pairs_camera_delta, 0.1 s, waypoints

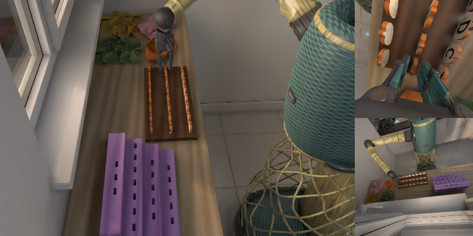R -55 -247 1657, 0 72 69, -100 5 -5, 30. Camera 1026, 1 -72 -69

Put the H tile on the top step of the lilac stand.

position x=+0 y=+7 z=+8 rotation rx=-0.1 ry=-0.7 rz=+0.0
